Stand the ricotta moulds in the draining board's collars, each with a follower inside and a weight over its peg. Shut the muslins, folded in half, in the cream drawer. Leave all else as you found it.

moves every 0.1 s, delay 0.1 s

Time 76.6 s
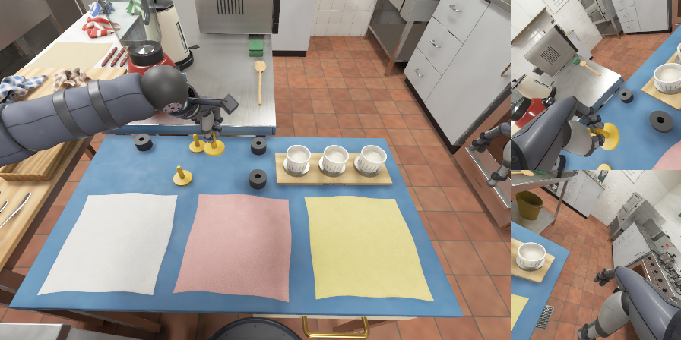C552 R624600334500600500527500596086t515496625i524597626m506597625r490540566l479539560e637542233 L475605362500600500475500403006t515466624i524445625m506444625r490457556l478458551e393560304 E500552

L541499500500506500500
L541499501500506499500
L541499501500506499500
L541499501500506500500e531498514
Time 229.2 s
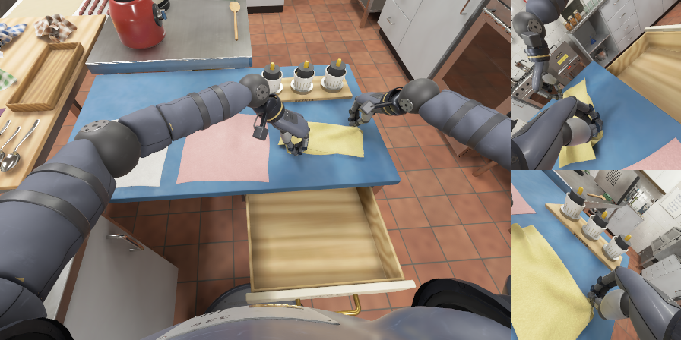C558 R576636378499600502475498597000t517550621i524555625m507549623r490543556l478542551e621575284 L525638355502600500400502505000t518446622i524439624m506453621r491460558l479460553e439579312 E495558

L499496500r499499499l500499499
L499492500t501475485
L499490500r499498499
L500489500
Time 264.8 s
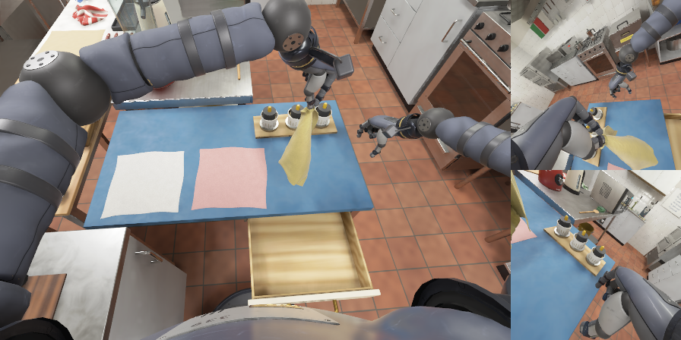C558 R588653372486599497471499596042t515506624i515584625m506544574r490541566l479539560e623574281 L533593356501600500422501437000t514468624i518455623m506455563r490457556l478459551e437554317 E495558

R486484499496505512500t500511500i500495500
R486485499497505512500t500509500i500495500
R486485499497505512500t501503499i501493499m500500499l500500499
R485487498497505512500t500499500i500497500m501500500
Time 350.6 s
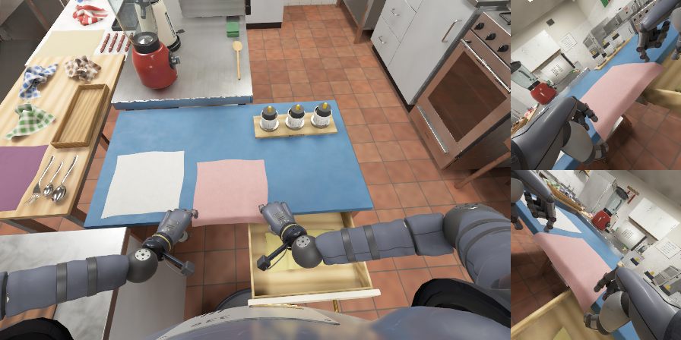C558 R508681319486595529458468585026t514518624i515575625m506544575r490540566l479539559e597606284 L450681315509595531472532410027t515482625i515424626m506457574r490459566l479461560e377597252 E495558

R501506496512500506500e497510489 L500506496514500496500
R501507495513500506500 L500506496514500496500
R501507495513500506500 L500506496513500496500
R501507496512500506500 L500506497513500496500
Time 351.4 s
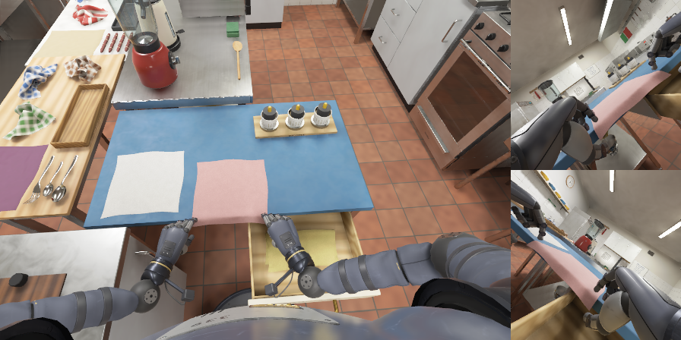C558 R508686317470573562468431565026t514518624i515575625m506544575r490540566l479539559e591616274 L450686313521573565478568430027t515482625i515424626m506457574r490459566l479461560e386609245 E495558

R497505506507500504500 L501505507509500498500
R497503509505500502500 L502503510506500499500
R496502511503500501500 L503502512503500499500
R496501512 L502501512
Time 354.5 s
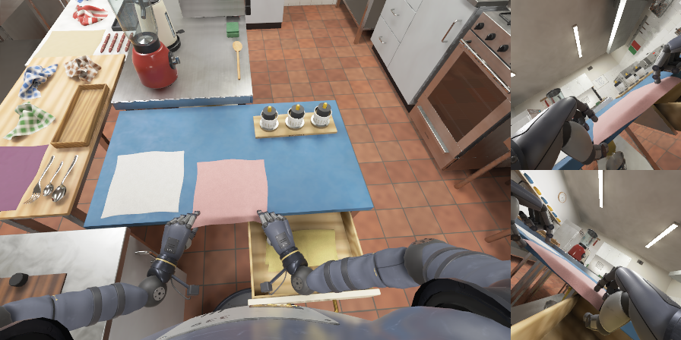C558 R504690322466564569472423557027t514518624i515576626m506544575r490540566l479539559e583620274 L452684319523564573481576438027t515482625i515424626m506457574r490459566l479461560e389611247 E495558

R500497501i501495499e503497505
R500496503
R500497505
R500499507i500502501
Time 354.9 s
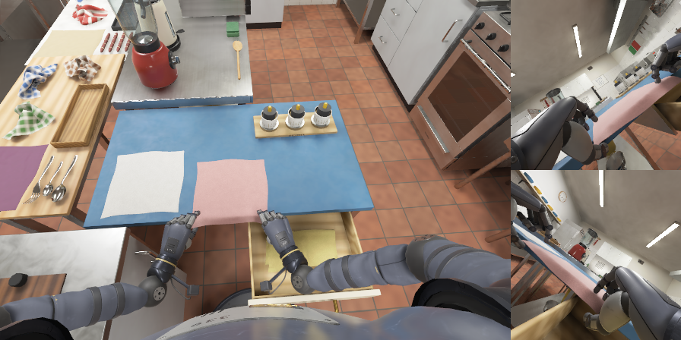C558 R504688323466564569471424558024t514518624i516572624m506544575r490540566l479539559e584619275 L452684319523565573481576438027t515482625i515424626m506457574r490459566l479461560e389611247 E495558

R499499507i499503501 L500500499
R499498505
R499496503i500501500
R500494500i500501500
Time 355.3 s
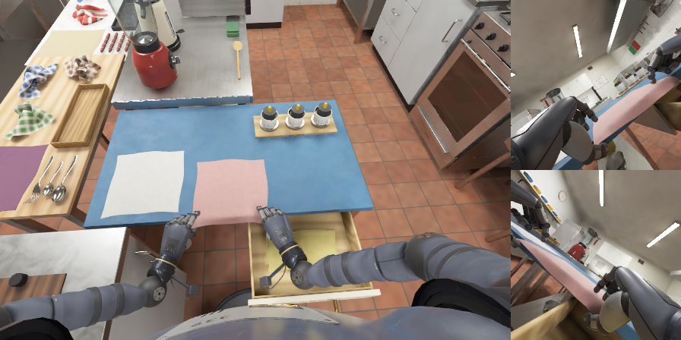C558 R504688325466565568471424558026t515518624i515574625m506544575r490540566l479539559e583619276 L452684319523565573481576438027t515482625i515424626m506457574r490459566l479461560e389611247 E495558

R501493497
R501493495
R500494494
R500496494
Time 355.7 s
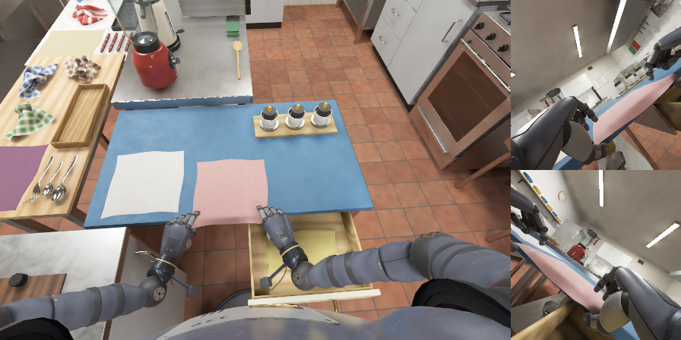C558 R504685323466565568471424558026t515518624i515575625m506544575r490540566l479539559e585618276 L452684319523565573481576438027t515482625i515424626m506457574r490459566l479461560e389611247 E495558

R500497494
hold
hold
hold
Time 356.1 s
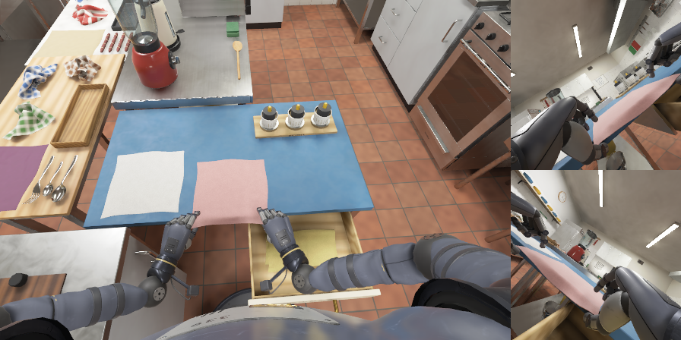C558 R504684322466564569471424558026t515518624i515575625m506544575r490540566l479539559e587618275 L452684319523565573481576438027t515482625i515424626m506457574r490459566l479461560e389611247 E495558

R500500500
Rt501505500i500495500 Lt500494500i500506500
hold
Rt500505500i500495500 Lt500495500i500506500
Rt500504500i500495500 Lt500495500i500507500
Rt500504500i500495500 Lt500495500i500507500
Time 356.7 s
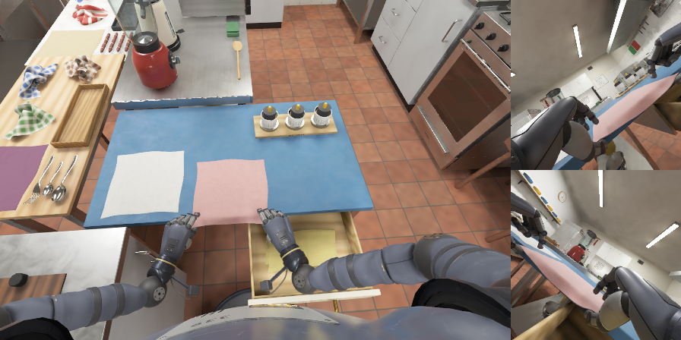C558 R504684322466564568471424558018t515523624i515570626m506544575r490540566l479539559e587618275 L452684319523565573481576438018t515476625i515431626m506457574r490459566l479461560e389611247 E495558

Rt500504500i500495500 Lt500495500i500507500
Rt500505500i500495500 Lt500495500i500507500
Rt500505500i500495500 Lt500495500i501507500
Rt500505500i501494500 Lt500494500i501507500
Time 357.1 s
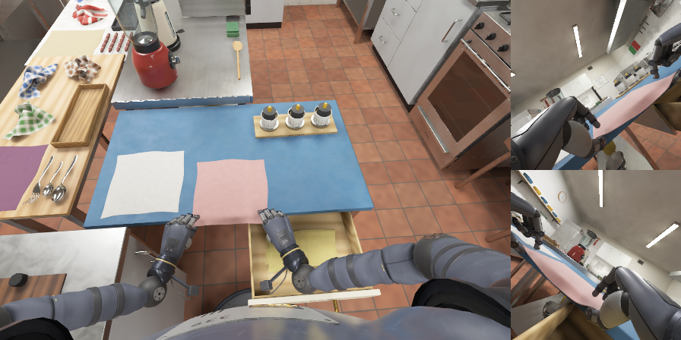C558 R504684322466564568471424558010t515528625i515564626m506544575r490540566l479539559e587618275 L452684319523565573481576438007t515470625i516440626m506457574r490459566l479461560e389611247 E495558

Rt500505500i501494500 Lt500494499i501507499
Rt500505500i501494500 Lt500494500i501507499
Rt499505500i500494500 Lt500495500i501506499
Rt499505500i500494500 Lt500496500i501505499
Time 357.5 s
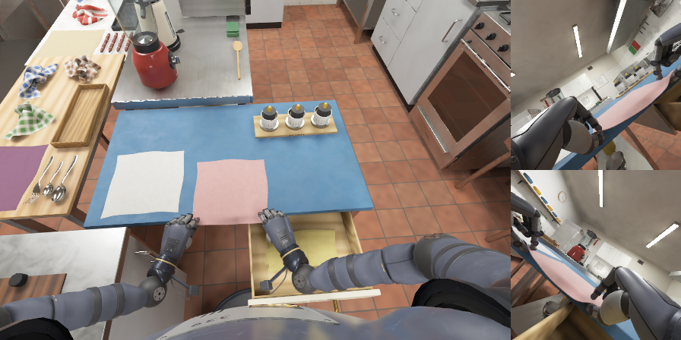C558 R504684322466564568471424558001t515535625i516557626m506544575r490540566l479539559e587618275 L452684319523565573481576438000t515464625i517447626m506457574r490459566l479461560e389611247 E495558

Rt500505500i501494499 Lt500494499i501505498
Rt500505500i501494499 Lt500493499
Rt500506499i501494498 Li500501500
Rt500508499 Lt500494498i500506498m500500499l500500499
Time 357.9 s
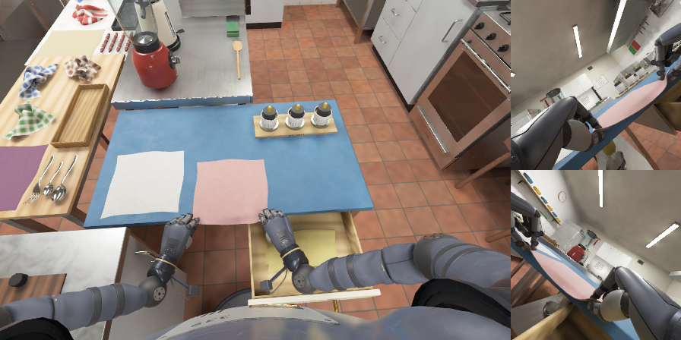C558 R504684322466564568471424558000t515538625i517553626m506544575r490540566l479539559e587618275 L452684319523565573481576438000t515461625i517447626m506457574r490459566l479461560e389611247 E495558

Rt500506498i500496499 Lt501490496i501512496m500500497r500500497l500500497
Rt501512496i501491497m500500498r500500498l500501499 Ll501500497
Rt501515496i502488496m500500497r500500497l501500497 Lm500500497r500500497l501499497
Rm500500497r500500497l501501497 Lm500500497r500500497l501499497
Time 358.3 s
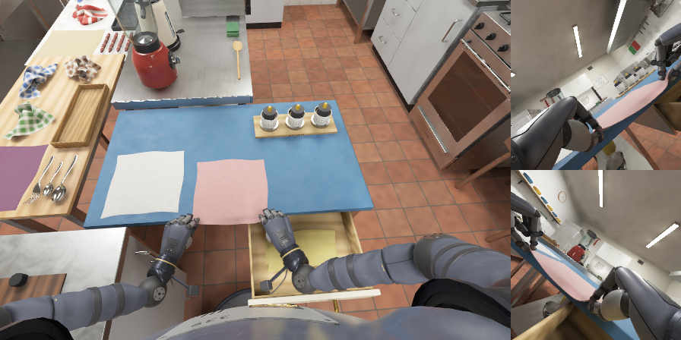C558 R504684322466564568471424558000t515538625i517551625m506544573r490540565l478539559e587618275 L452684319523565573481576438000t515462625i517448626m506457572r490459563l479461557e389611247 E495558

Rm500500497r500500497 Lm500500497
Rm500500497r500500497l501500498 Lm500500497r500500497l500500498
R501500499m500500497r500500497l500500498 Lm500500497r500500497l500500498
Rm500500497r500500497l500500498 L499500499m500500497l500500498
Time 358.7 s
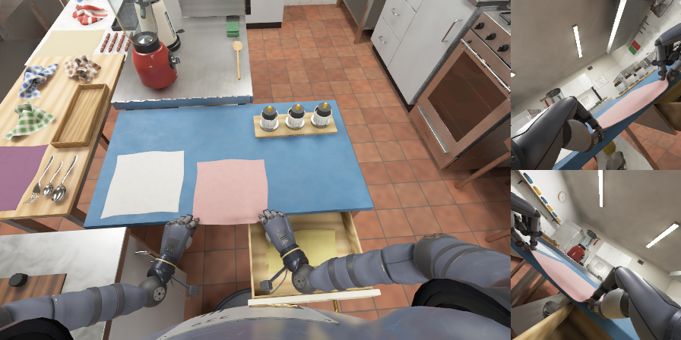C558 R504684322466564568471424558000t514539626i517551626m507544569r490540561l479540555e587618275 L452684319523565573481576438000t515462625i517448626m506456568r490459560l479460554e389611247 E495558

R501501498m500500497r500500497l500500498 Lm500500497r500499498l500499498
Rm500500497l500501498 L499501499m500500497
R501500498m500500497r500501498l500501498 L499501499m500499498r499499498
Rm500500497 Lr499499499l500499499
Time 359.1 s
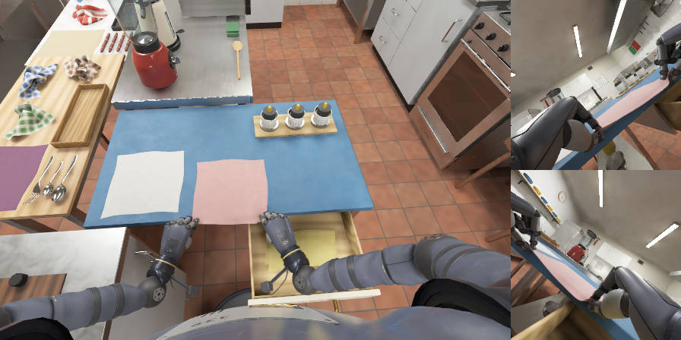C558 R505684321466564569471424558000t514539626i517551626m507544566r490540558l479540553e587618275 L452684318523564573481576438000t515462625i517448626m506456564r491459557l479459552e389611247 E495558

R501500499m500501498l500501499 L499500499m500499499
R501501499r499501499l500501499 L499500498r500498499
L499501498
R501500499r500501499 L499501499
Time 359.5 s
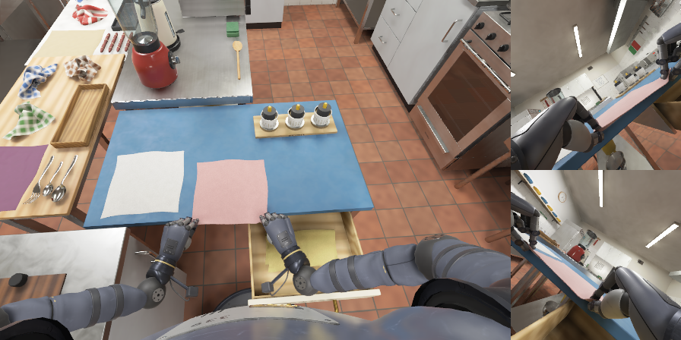C558 R505684321466564568471424558000t514539626i517551626m507545563r490541557l478542551e587618275 L451684318523565573481576438000t515462625i517448626m506455563r490457556l478458551e389611246 E495558

R501500499r500502499
L499500500
hold
R500500499
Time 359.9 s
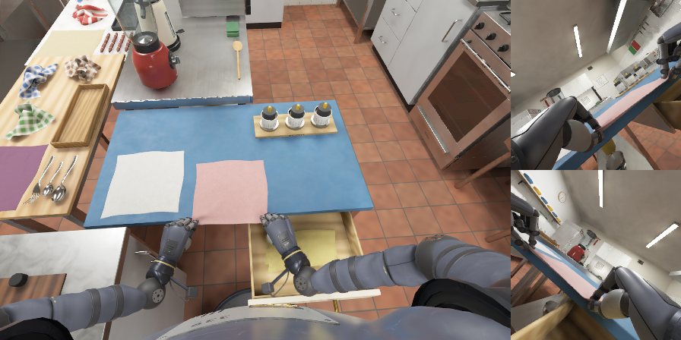C558 R505684320466564568471424558000t514539626i517551626m507545563r490543556l478542551e587618275 L451684318523565573481576438000t515462625i517448626m506455563r490457556l478458551e389611246 E495558

hold
hold
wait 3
R501495502498500499500 L499495501498500501500
R501489503496500498500 L500489502496500501500
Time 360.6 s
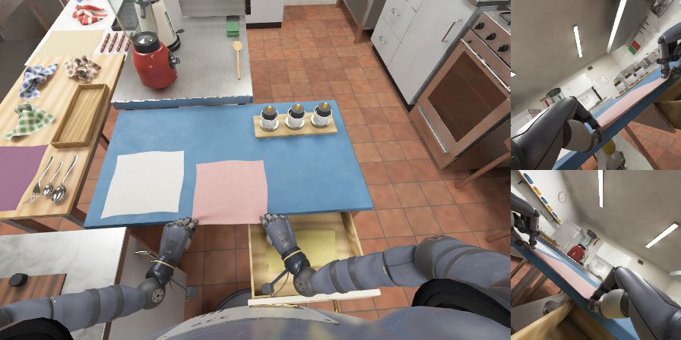C558 R505684320466565568471424558000t514539626i517551626m507545563r490543556l478542551e588617275 L451684318523565573481576438000t515462625i517448626m506455563r490457556l478458551e388610246 E495558

R501482505494500497500 L501482503494501502500
R501478505493499496500 L502478503492501503500
R502475506492499496500e519482511 L502475504491501503500
R503475506492499496500 L503474504491501502500
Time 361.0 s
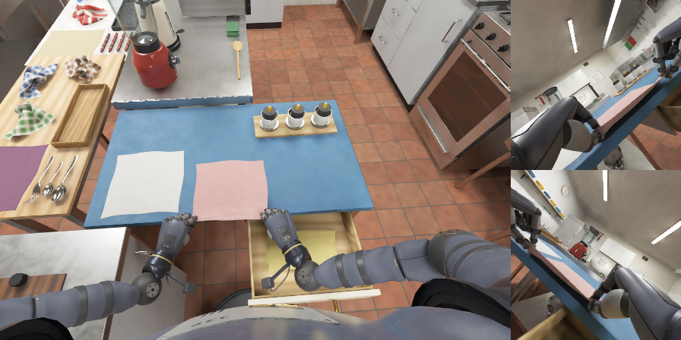C558 R505678322468571563468430563000t514539626i517551626m507545563r490543556l478542551e593613276 L451678318521571567478570432000t515462625i517448626m506455563r490457556l478458551e383606246 E495558

R503474506492499495500 L503473505491501503500e485481504
R503474506491499495500 L504473505491501503500e486481506
R504474506491499496500 L504474505491501503500
R505474506492500496500 L505474505491502503500
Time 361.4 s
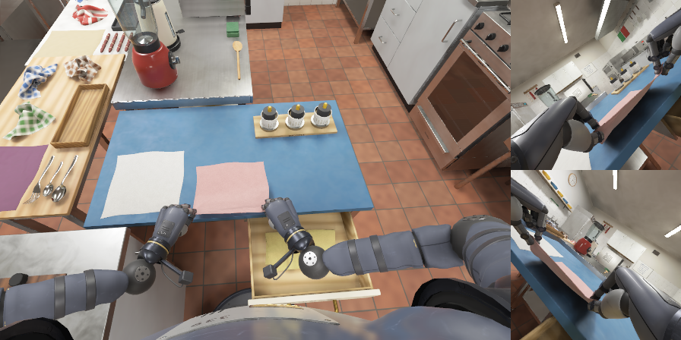C558 R506668324473580553463440571000t514539626i517551626m507545563r490543556l478542551e601606281 L453667320519580557474560424000t515461625i517448626m506455563r490457556l478458551e377598247 E495558

R505474506492500495500 L506474505491502503500
R506474506492499495500 L507474505491502503500
R507475506492499496500e511477514 L508474505491502503500
R508476506492499496500 L509474505491502503500
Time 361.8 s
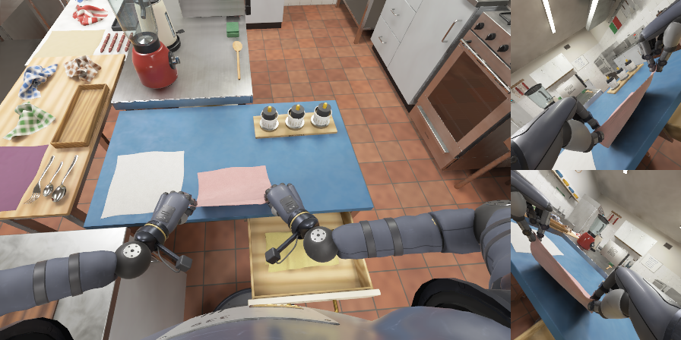C558 R509657326478588542459452577000t514539626i517551626m507545563r490543556l478542551e606598285 L455657322516588545470548417000t515461625i517448626m506455563r490457556l478458551e373592250 E495558

R509476506492499495500 L509475505491502503500
R509476505492499495500 L510476505492502503500
R510476504492499495500 L511477504492503504500
R512476504492500496500 L512477503491503504500e503487525
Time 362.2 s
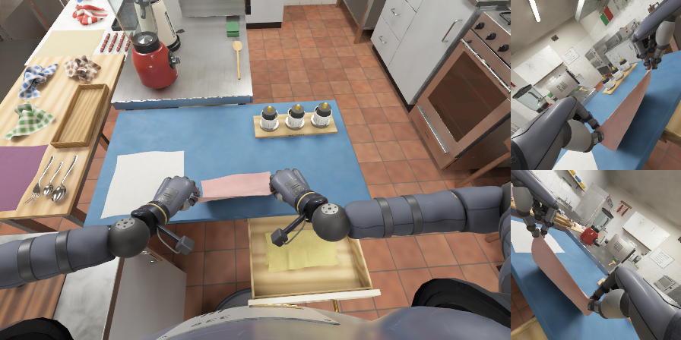C558 R512647327483593531455464582000t514539626i517551626m507545563r490543556l478542551e610588289 L459646323514593533466536413000t515461625i517448626m506455563r490457556l478458551e372586257 E495558

R513477503492500496500 L514477503491503503500e505487527
R515479503492499495500 L516478502492503503500e507490526
R517480502493499495500 L517479501493502503500e510493526
R518480500493499496500t502514495 L519480501493502503500
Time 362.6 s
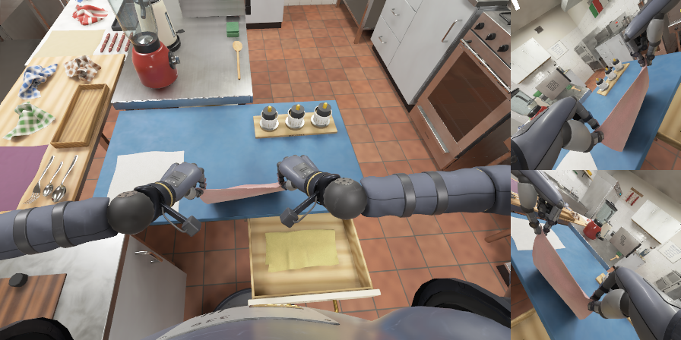C558 R518637328489597520452477585000t514539626i517551626m507545563r490543556l478542551e614578292 L465637324510597521460523411000t515461624i516448626m506455563r490457556l478458551e374581268 E495558

R520481499493499496500 L521481500493503504500
R521482499494499496500 L522481499493503504500
R522483499494499497500 L523483498493503503500
R524484498494499497500 L524484498494503503500
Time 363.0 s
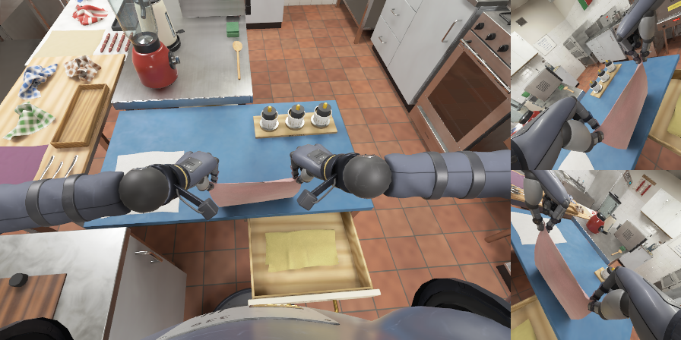C558 R526629328494599511450488586000t514539626i517551625m507545563r490543556l478542551e620568289 L474629324505599511456512411000t515461624i516448626m506455563r490457556l478458551e380579280 E495558

R525485497495499497500 L524485497495503503500
R525487496495499497500 L525486497495503502500e524494527
R527489496496498497500e514481477 L527489496496504502500e525495525
R528492495497498498500 L528492494497504502500e527498523
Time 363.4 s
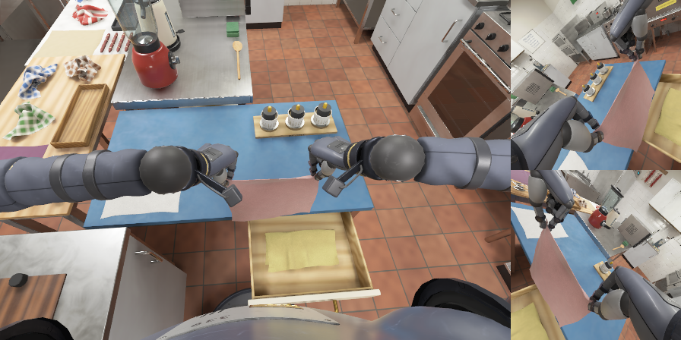C558 R536623326498600503448496585000t514539625i517551625m507545563r490543556l478542551e627559281 L484622322502600503451503413000t514460624i516448626m506455563r490457556l478458551e390578292 E495558

R529497493 L528497492498504501500
R529502490499499499500 L528502490500504500500
R528506488500498499500 L527506488500504500500
R527509487500498500500 L525509486500505500500
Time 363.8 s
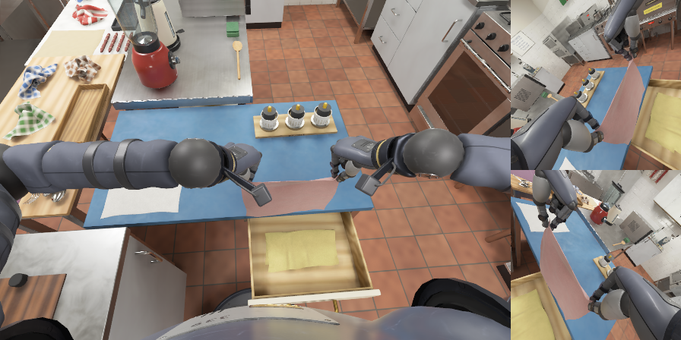C558 R548621323500600500446500584000t513539625i517551625m507545563r490543556l478542551e632554268 L496621319500600500446500416000t514460624i516448626m506455563r490457556l478458551e401579300 E495558

R525512485 L524511485500505500500
R523514483500499499500 L522513483500504499500
R520516481500499499500 L518515481500504499500
R516518479 L514518479500504500500e512512499
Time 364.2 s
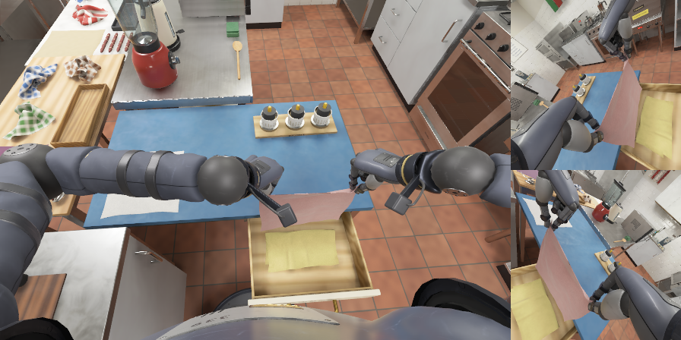C558 R558625317500600500444500583000t513539625i517551625m507545563r490543556l478542551e636551254 L506625312500600500441499420000t514460624i516448626m506455563r490457556l478458551e411584303 E495558

R510520478 L509520478500504500500e508512497
R507521478 L505522477500504499500e504513494
R505523478 L503523477500503499500e503516491
R504524478 L503523478500503500500
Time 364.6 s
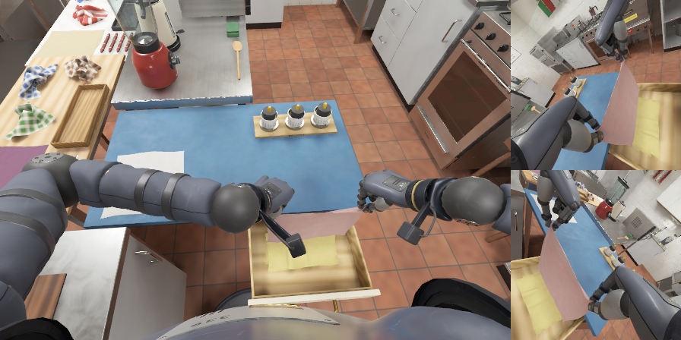C558 R563634307500600500444500583000t513539625i517551625m507545563r490543556l478542551e636549246 L511634302500600500435500424000t514460624i516447626m506455563r490457556l478458551e416591301 E495558

R504523477 L503523477500503500500
R504522476 L502522476500503500500
R503520475 L501519475
R503517476 L501516476500502499500
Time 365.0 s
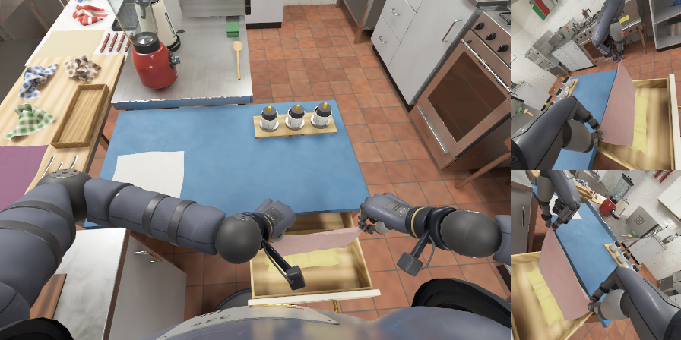C558 R564642298500600500444500583000t513539625i517551625m507545563r490543556l478542551e636549245 L512642294499600500433499426000t514460624i516447626m506455563r490457556l478458551e417596298 E495558

R502514478 L501514478500502499500
R502512480 L501512480500502500500e504510494
R502510483 L500510482e504508495
R502509486 L500507485e503507495
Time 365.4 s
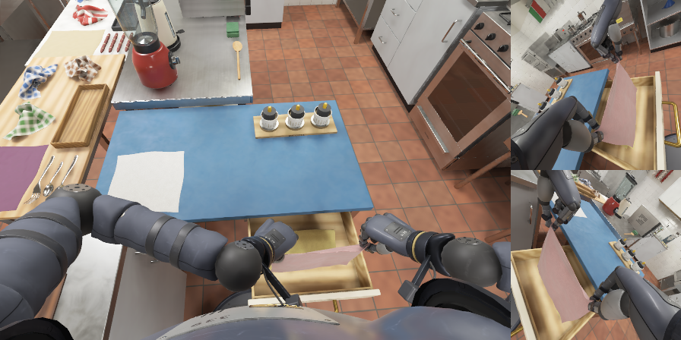C558 R565648289500600500444500583000t513539625i517551625m507545563r490543556l478542551e637549245 L513648285500600500431500428000t514460624i516447626m506455563r490457556l478458551e419601294 E495558

R502507489e500499502 L500505488
R502505491500499500500e500499502 L500505491
Re500499502 L500503495500501499500
hold
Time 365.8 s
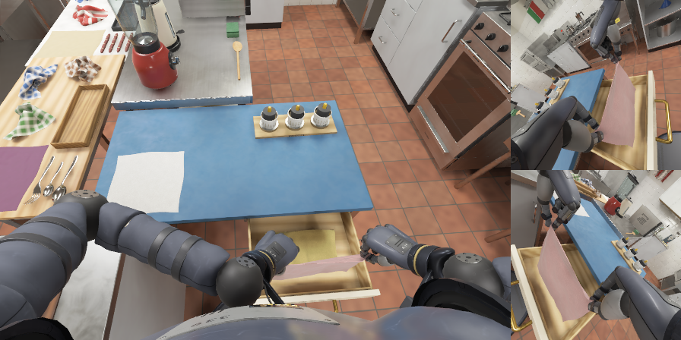C558 R565651284500600500444500583000t513539625i517551625m507545563r490543556l478542551e636549245 L513651280500600500430500428000t514460624i516447626m506455563r490457556l478458551e420604292 E495558

hold
hold
hold
hold
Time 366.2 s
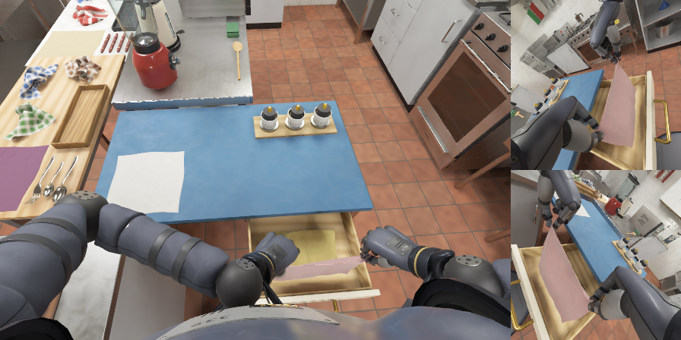C558 R566651284500600500443500583000t513539625i517551625m507545563r490543556l478542551e637549245 L513651280500600500430500429000t514460624i516447626m506455563r490457556l478458551e420604292 E495558

hold
hold
hold
hold
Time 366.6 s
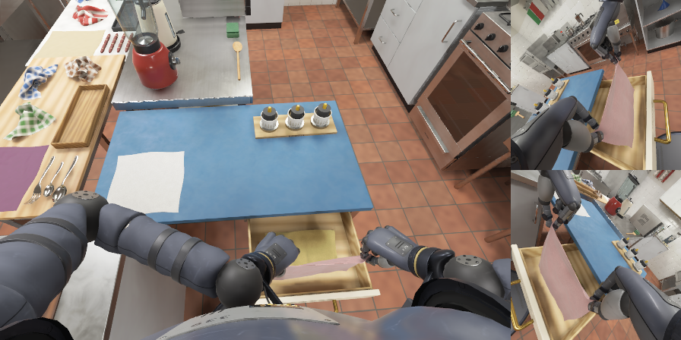C558 R566651284500600500443500583000t513539625i517551625m507545563r490543556l478542551e637549245 L513651280500600500430500429000t514460624i516447626m506455563r490457556l478458551e420604292 E495558

hold
hold
hold
R500502500 L498502500
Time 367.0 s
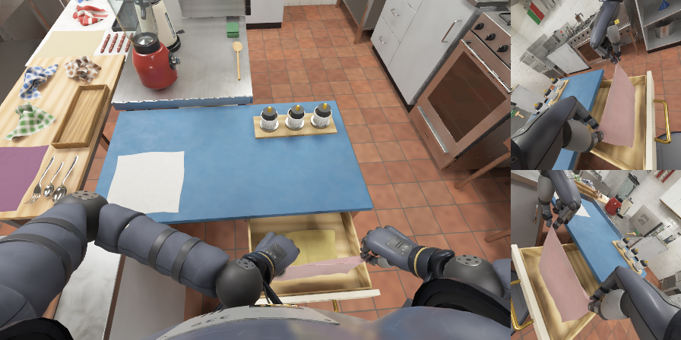C558 R566651284500600500443500582000t513539625i517551625m507545563r490543556l478542551e637549245 L513651280500600500430500429000t514460624i516447626m506455563r490457556l478458551e420604292 E495558

R499507502 L497506502500499500500
R498513505 L496511505
R498516509 L496514509500498500500
R498517512 L497514511500498500500
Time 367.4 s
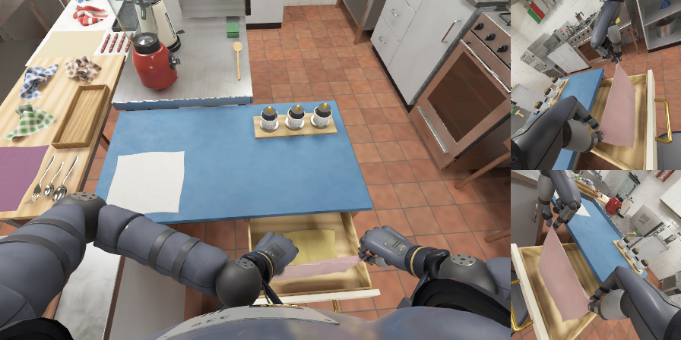C558 R565654285500600500444500583000t513539625i517551625m507545563r490543556l478542551e636551248 L513653281500600500430500428000t514460624i516447626m506455563r490457556l478458551e419604292 E495558

R499515514e496513516 L497513513500498500500
R499513515e496513513 L498512514
R499512515 L497511515500498500500
R499510516 L497509516500498500500
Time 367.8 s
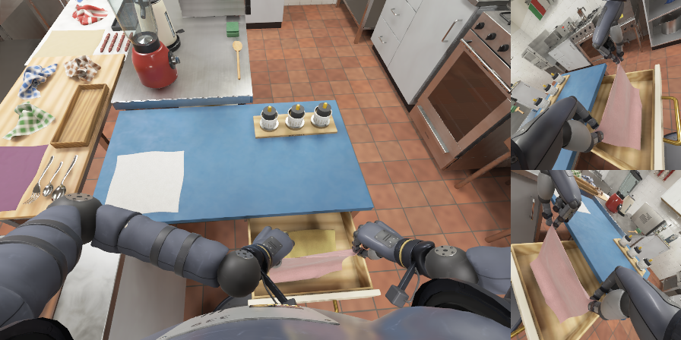C558 R564659290500600500443500582000t513539625i517551625m507545563r490543556l478542551e635556255 L512658286500600500432500427000t514460624i516447626m506455563r490457556l478458551e417604291 E495558

R499510516 L497510516500498500500
R499510516 L497510517500498499500e497496502
R499510517 L497509516500497499500
R499509517 L497509516500497500500
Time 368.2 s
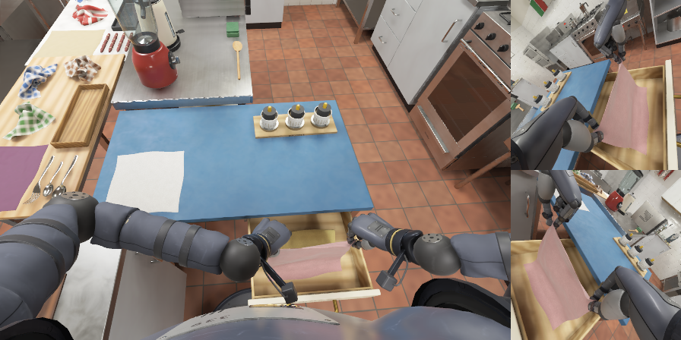C558 R564663298500600500443500582000t513539625i517551625m507545563r490543556l478542551e634560262 L511662294500600500435500424000t514460624i516447626m506455563r490457556l478458551e416602292 E495558

R500509516 L498510516500498500500
R499509516 L498510516500498500500
R499509516 L497509516500497500500
R499509517 L497509516500497500500
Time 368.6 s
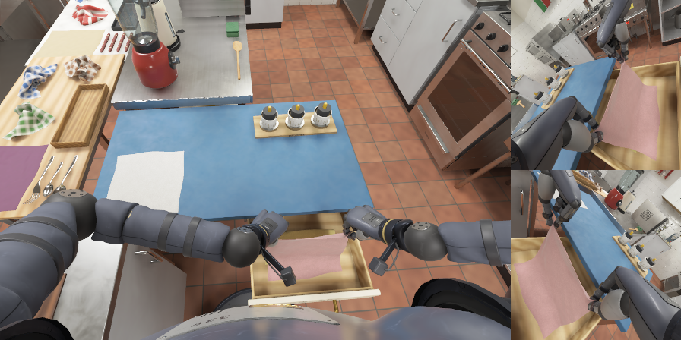C558 R563667304500600500443500582000t513539625i517551625m507545563r490543556l478542551e632562266 L511665300500600500437500422000t514460624i516447626m506455563r490457556l478458551e416602292 E495558

R499509516 L497509516500497500500
R499509516 L498510516e501498502
R499509516 L498510515500498499500e501498502
R499509517 L497510515500497499500
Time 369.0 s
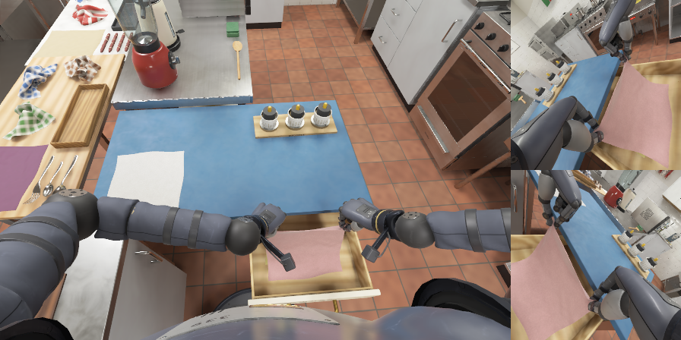C558 R563670311500600500443500582000t513539625i517551625m507545563r490543556l478542551e630565271 L511669307499600499440499420000t514460624i516447626m506455563r490457556l478458551e417602293 E495558

R499509516 L497510516501497500500
R499509516 L497510516501497500500
R499510515 L497511515500497500500
R499510515 L497511514500497500500
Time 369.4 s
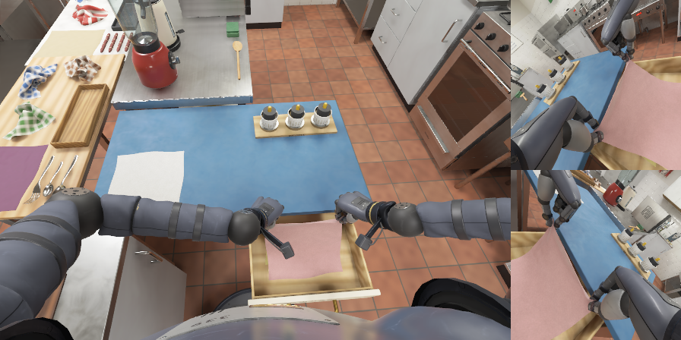C558 R562674319500600500443500582000t513539625i517551625m507545563r490543556l478542551e627568277 L510673314500600500444500417000t514460624i516447626m506455563r490457556l478458551e418602293 E495558

R499509514 L497510513500497500500
R499508512 L498509512
R499507509 L498508510500498500500
R499506507 L498506507
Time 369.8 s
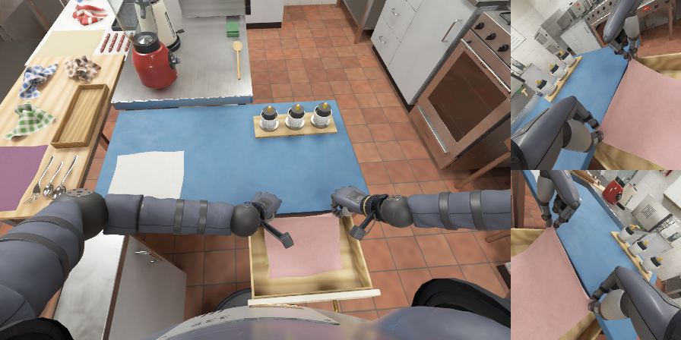C558 R562677324500600500443500582000t513539625i517551625m507545563r490543556l478542551e625570279 L510677319500600499446499416000t514460624i516448626m506455563r490457556l478458551e419603293 E495558

L498504503
R500501501
hold
hold
